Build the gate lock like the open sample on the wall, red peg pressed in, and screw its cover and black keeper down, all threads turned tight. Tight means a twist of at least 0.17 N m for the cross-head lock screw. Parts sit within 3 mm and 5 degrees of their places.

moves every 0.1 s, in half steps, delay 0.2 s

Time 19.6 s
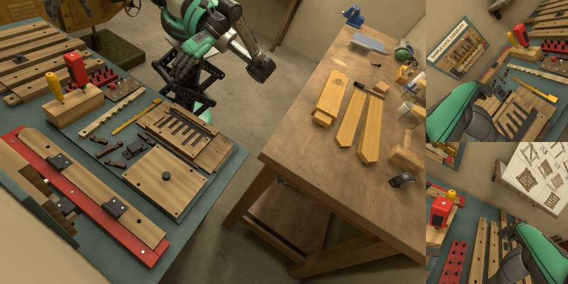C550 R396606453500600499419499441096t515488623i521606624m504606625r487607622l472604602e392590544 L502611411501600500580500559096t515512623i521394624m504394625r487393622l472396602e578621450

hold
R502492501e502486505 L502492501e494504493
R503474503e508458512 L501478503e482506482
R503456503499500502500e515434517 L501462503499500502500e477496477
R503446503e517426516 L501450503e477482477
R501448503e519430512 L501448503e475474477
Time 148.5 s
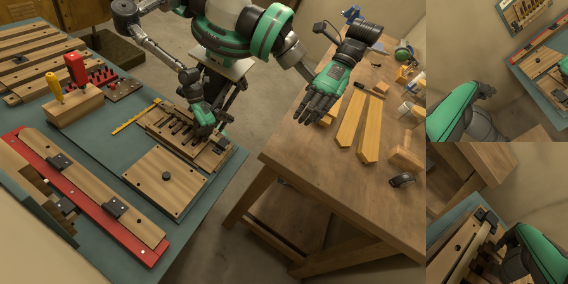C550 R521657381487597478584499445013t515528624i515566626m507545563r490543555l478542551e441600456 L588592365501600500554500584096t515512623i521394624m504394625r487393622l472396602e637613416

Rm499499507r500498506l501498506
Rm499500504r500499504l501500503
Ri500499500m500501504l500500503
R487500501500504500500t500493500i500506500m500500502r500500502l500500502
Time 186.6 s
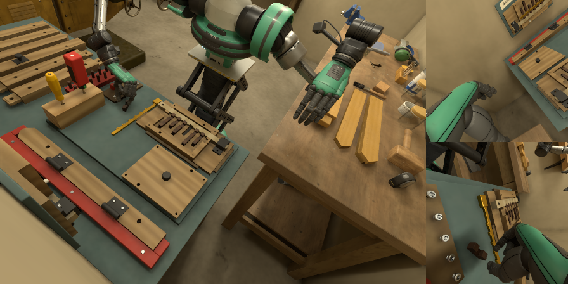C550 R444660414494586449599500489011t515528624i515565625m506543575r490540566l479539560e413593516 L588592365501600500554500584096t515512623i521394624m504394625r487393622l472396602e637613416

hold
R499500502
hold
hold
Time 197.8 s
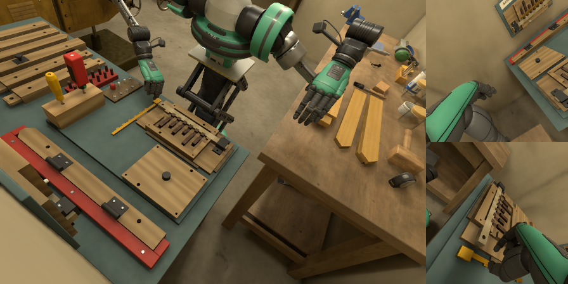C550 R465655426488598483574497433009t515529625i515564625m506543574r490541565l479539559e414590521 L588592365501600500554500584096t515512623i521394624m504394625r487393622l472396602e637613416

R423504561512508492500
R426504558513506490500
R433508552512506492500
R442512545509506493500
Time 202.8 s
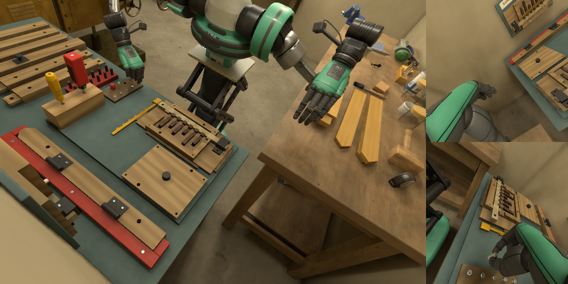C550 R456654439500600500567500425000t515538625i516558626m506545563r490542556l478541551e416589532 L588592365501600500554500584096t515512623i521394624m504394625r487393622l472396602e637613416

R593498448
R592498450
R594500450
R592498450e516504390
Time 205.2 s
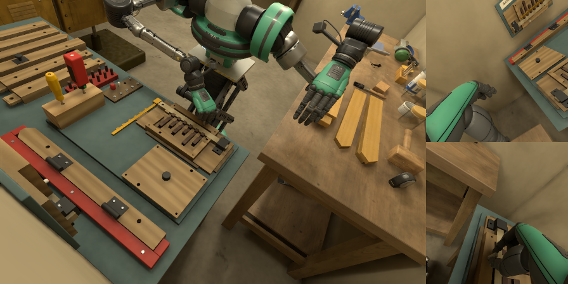C550 R525658400505600497566494425000t515538625i516558626m506545563r490542556l478541551e434598462 L588592365501600500554500584096t515512623i521394624m504394625r487393622l472396602e637613416

hold
hold
Rt500507497i501492497r500501500
Rt500503499i500497499r500501500
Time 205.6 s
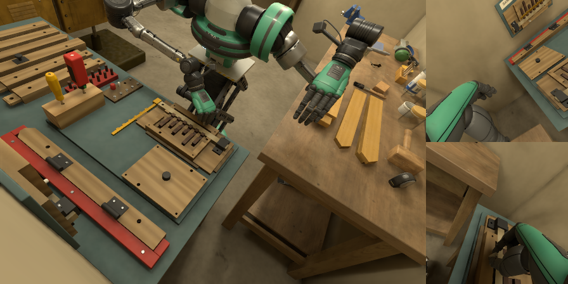C550 R525659400505600496566494425000t515538625i516557626m506545563r490542556l478541551e435598462 L588592365501600500554500584096t515512623i521394624m504394625r487393622l472396602e637613416

Rt500499500i500501500r500499500
Rt500499500r500499500
Rt500498500i500502500
Rt500498500i499502500
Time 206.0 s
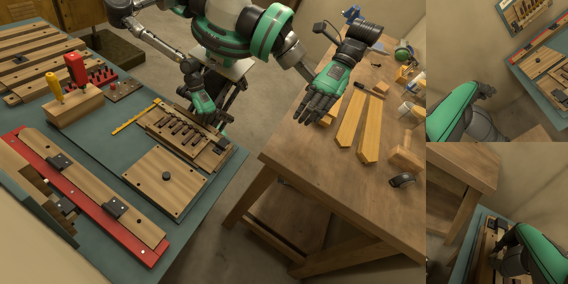C550 R525659400505600497566494425001t515536625i516559626m506545563r490542556l478541551e435598462 L588592365501600500554500584096t515512623i521394624m504394625r487393622l472396602e637613416

Rt500494500i499506500m500500502r500500501l500499501
Ri499505500r500498503l500499504
Ri500503500m500499507r500499506l500499503
Rm500497506r500499504l501498503
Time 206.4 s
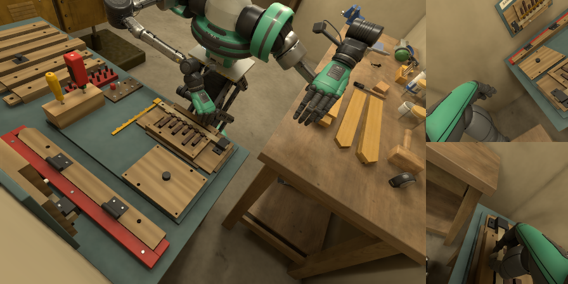C550 R525659400505600497566495425007t514532624i515563626m506545564r490541557l478541552e435598462 L588592365501600500554500584096t515512623i521394624m504394625r487393622l472396602e637613416

Ri500499500m500499506l501498503
Rm500500505r500500502l501499503
R500498500r500500502
R500484500r500500502
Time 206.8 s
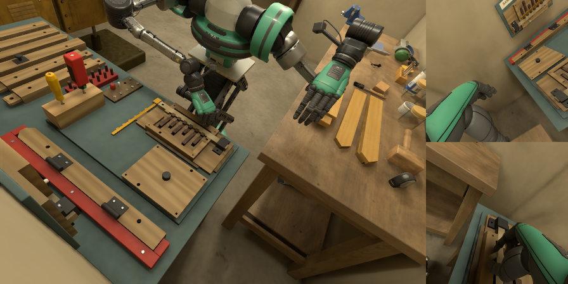C550 R525659400505600497566495425009t514530624i515564626m506543571r490540562l478538557e435598462 L588592365501600500554500584096t515512623i521394624m504394625r487393622l472396602e637613416

R497470503r500500502l500500501
R480468511r500500502l500500501e480474516
R458474522
R435486531m500500501l501501501
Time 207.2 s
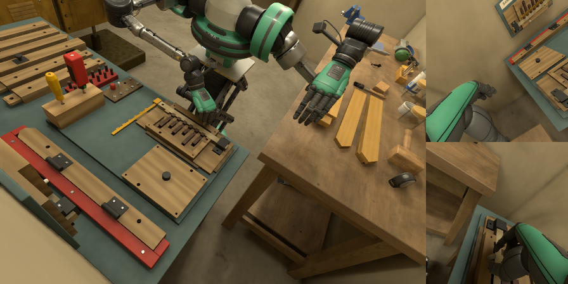C550 R524655400505600497566494425009t514530624i515564626m506543574r490540565l478538558e433595463 L588593365501600500554500584096t515512623i521394624m504394625r487393622l472396602e637613416

R419498540501500503500
R408506544
R405508545e452486590
R404508544e458482595
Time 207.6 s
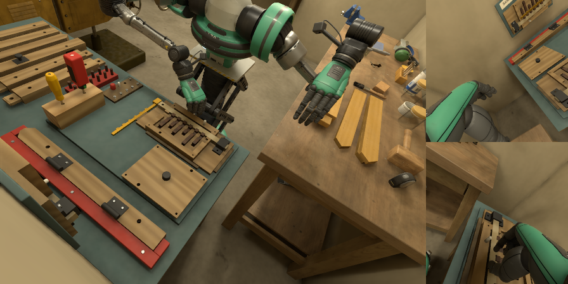C550 R509653408503600496566495425009t514530624i515564626m506543574r490540566l479539559e422592478 L588593365501600500554500584096t515512623i521394624m504394625r487393622l472396602e637613416

R402506544502500501500
R403504546504500502500
R403504546
R402502544
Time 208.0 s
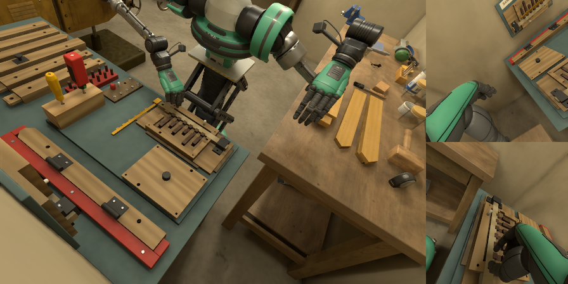C550 R488654417503600497566495425009t514530624i515564626m506543574r490540566l479539560e414590501 L588592365501600500554500584096t515512623i521394624m504394625r487393622l472396602e637613416

R402502544503498503500
R402502544
R402502544
R406502543
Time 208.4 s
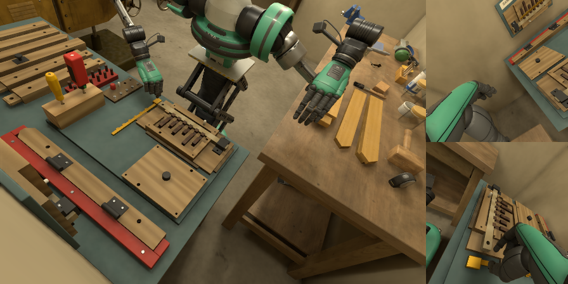C550 R466655428502600498566497425009t514530624i515564626m506543574r490540566l479539560e414590522 L588592365501600500554500584096t515512623i521394624m504394625r487393622l472396602e637613416

R409504542
R417508537501500503500
R428514533
R439514527
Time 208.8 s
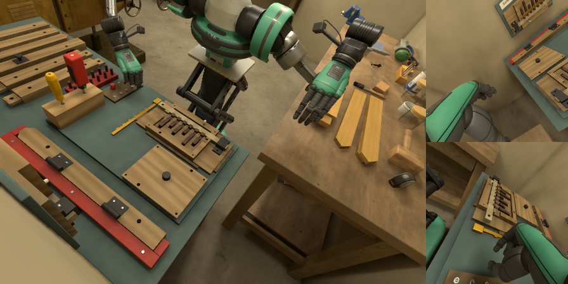C550 R446656437501600498566498425009t514530624i515564626m507543574r490540566l479539560e417589536 L588592365501600500554500584096t515512623i521394624m504394625r487393622l472396602e637613416

R450514522502500501500
R460512518
R470508514
R486504507
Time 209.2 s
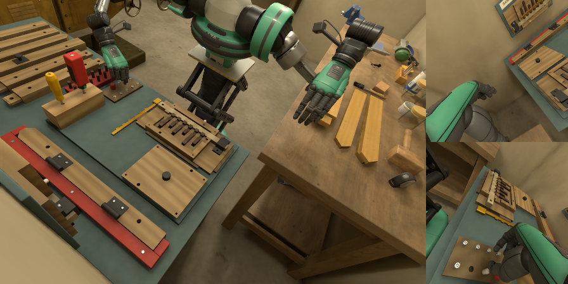C550 R433659443501600499566498425009t514530624i515564626m507543574r490540566l479539560e419589540 L588592365501600500554500584096t515512623i521394624m504394625r487393622l472396602e637613416

hold
R500500500
hold
R500504500
R500518500501500503500
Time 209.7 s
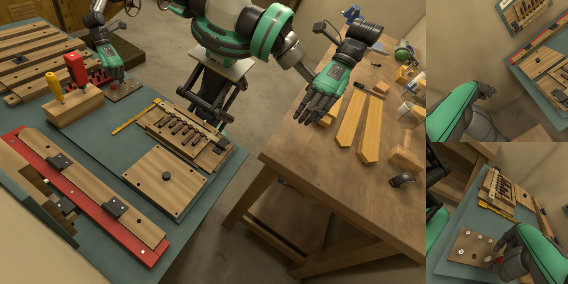C550 R430660444500600499566499425009t514530624i515564626m507543574r490540566l479539560e419589541 L588592365501600500554500584096t515512623i521394624m504394625r487393622l472396602e637613416

R500532500
R500528500
R498516499
R500506500
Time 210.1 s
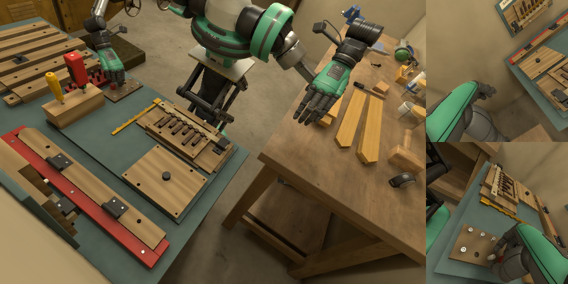C550 R430665444499600500566500425009t514530624i515564626m506543574r490540566l479539560e418590539 L588592365501600500554500584096t515512623i521394624m504394625r487393622l472396602e637613416

R500502500
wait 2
Rt500503500i500496500
Rt501505500i501494500
Rt501505500i501494500
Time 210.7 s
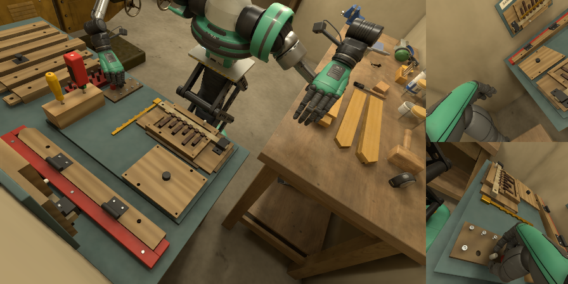C550 R430666444499600499566500425009t514530624i515564626m507543574r490540566l479539560e418591539 L588592365501600500554500584096t515512623i521394624m504394625r487393622l472396602e637613416

Rt500505500i501494500
Rt500505500i501494500
Rt500501499i500497499
Rt501505498i501493497m500500499r500500499l500500499
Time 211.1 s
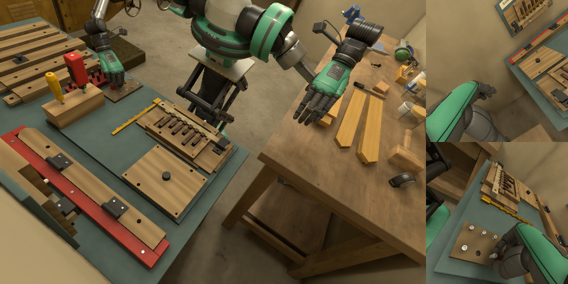C550 R430666444499600499566500425000t515535625i516557627m506543574r490540566l479539560e418591539 L588592365501600500554500584096t515512623i521394624m504394625r487393622l472396602e637613416

Rt501510496i501490495m500500497r500500497l500500497
hold
Rt501510497m500500497r500500497l501500497
Ri502490497m500500497r500500497
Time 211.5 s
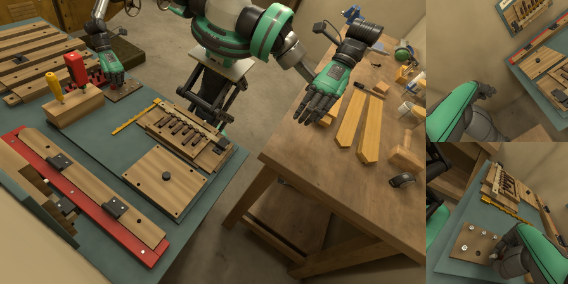C550 R430666444499600499566500425000t515536624i516556625m507543572r490540564l479539558e418591539 L588592365501600500554500584096t515512623i521394624m504394625r487393622l472396602e637613416

Rm500500497l501501498
R500498500m500500497r500500497l500500498
R500488500
R500476500m500500497r500501497l500500498
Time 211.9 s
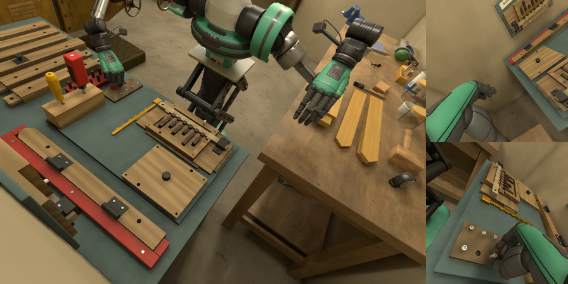C550 R430666444499600499566500425000t515536624i517556626m507543569r490540561l479540555e418591539 L588592365501600500554500584096t515512623i521394624m504394625r487393622l472396602e637613416

R500466500
R500464500m500500497l500501498
R502476501
Rm500501498r500501499l500501499
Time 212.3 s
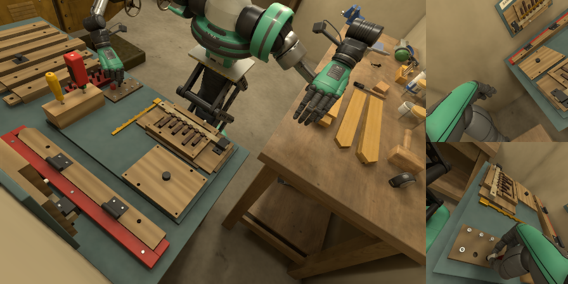C550 R430660444499600499566500425000t515536624i517556626m507544566r490541558l479540553e419589540 L588592365501600500554500584096t515512623i521394624m504394625r487393622l472396602e637613416

hold
hold
R514492482m500501499r499501499l500501499e492496482
R533484462e487494464
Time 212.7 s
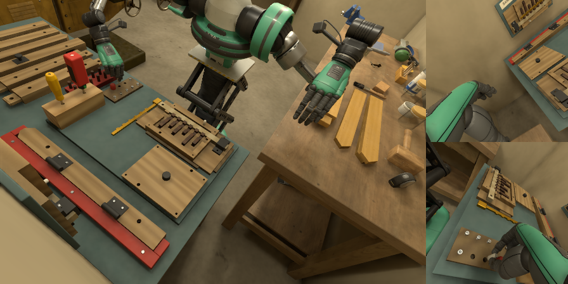C550 R430658444499600499566500425000t515536624i517556626m507545563r490542557l478541551e419589541 L588592365501600500554500584096t515512623i521394624m504394625r487393622l472396602e637613416

R551478441e482494449
R563482427499500497500e480498429
R569488418e481498414
R571494417
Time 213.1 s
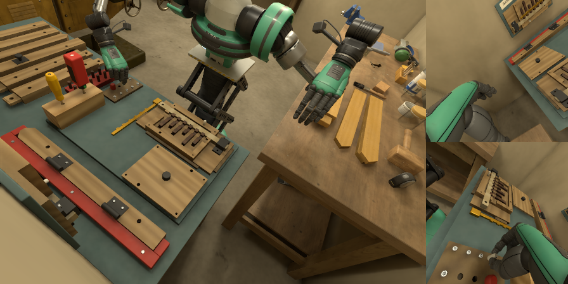C550 R440655432500600499567499425000t515536624i517556626m507545563r490542556l478542551e415588529 L588593365501600500554500584096t515512623i521394624m504394625r487393622l472396602e637613416

R571496417
R572500420
R571498417e506496401
R571498417e514492398
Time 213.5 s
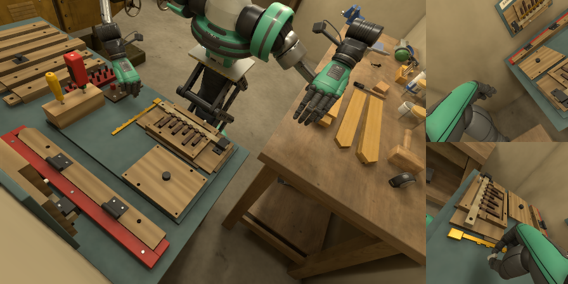C550 R458654412501600500567499425000t515536624i517556626m507545563r490542556l478542551e413589508 L588592365501600500554500584096t515512623i521394624m504394625r487393622l472396602e637613416

R571496417499500502500e522494399
R570496419e531498405
R567494422497500501500e536498413
R562496428496500500500e536500424
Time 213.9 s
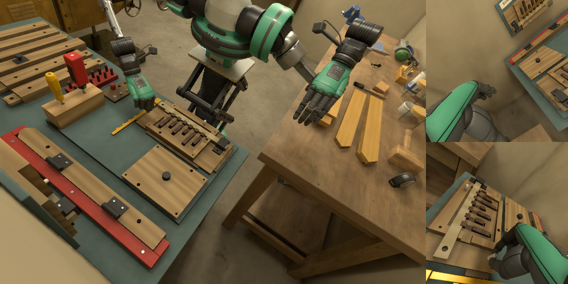C550 R472653396500600500567500425000t515536624i517556626m507545563r490542556l478542551e418587486 L588592365501600500554500584096t515512623i521394624m504394625r487393622l472396602e637613416

R550504443494502500500e532504439
R535510458496502500500t502510497r500501500
R518514477497500501500
R505516493
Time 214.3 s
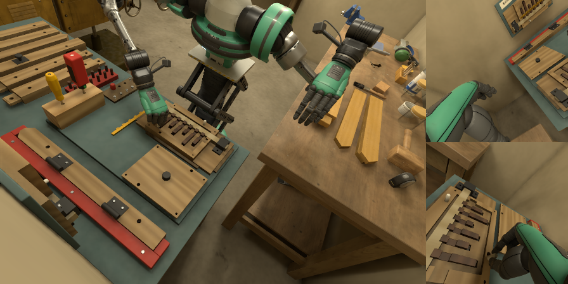C550 R483654383500600498566498425000t515536624i517556626m507545563r490542556l478542551e425588472 L588593365501600500554500584096t515512623i521394624m504394625r487393622l472396602e637613416

R497510501
hold
hold
hold
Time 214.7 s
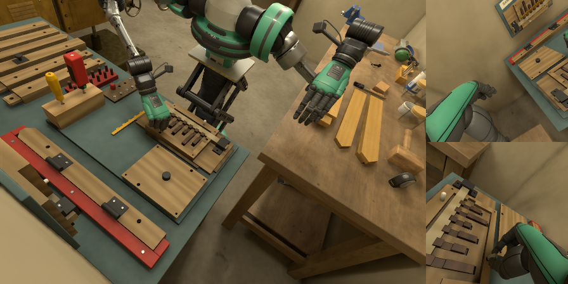C550 R484656382500600497566498425000t516536624i517556626m507545563r490543556l478542550e426589471 L588592365501600500554500584096t515512623i521394624m504394625r487393622l472396602e637613416

R500504500
R500508500
R500510500
R502508501
R502506501
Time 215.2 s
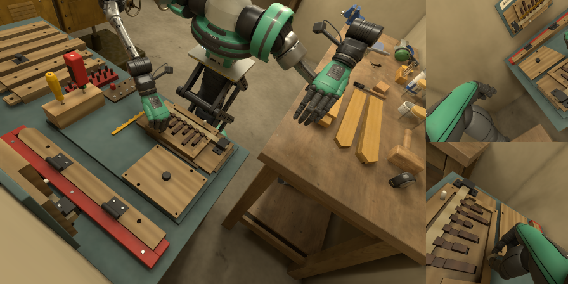C550 R483658382500600497566498425000t516536624i517556626m507545563r490543556l478542550e426590471 L588592365501600500554500584096t515512623i521394624m504394625r487393622l472396602e637613416

R500506500
hold
hold
hold
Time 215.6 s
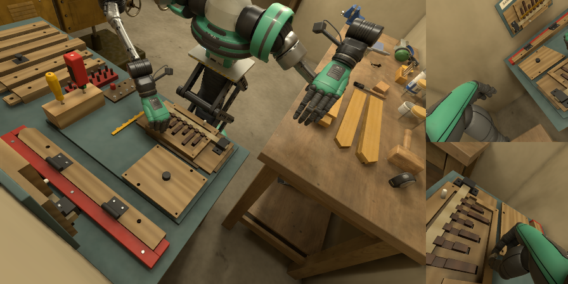C550 R484659382500600497566498425000t516536624i517555626m507545563r490543556l478542550e426590470 L588592365501600500554500584096t515512623i521394624m504394625r487393622l472396602e637613416

hold
Lt517491502i501493497m500497500
Lt548461497i502480490m500484497r499493498l499498499
Lt558431479i504471482m500471491r498479491l496494496
Lt535413459i505470476m500463482r497474486l492488490
Lt497423456m500472481r496474481l491486488
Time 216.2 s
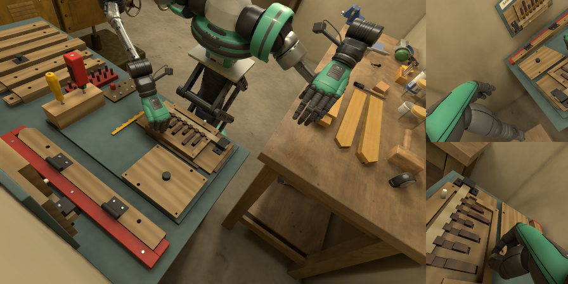C550 R484658382500600497566498425000t516536624i517556626m507545563r490543556l478542550e426590470 L588592365501600500554500584085t564476620i523376615m504376622r486384619l470393601e637613416

Lt481453472l492487487
Lt484481490i500497496m501494494r499494495l496495495
Lt493498501i497507507m500505505r500501501l498498497
Lt495512509i491537523m499542522r501523516l500508507
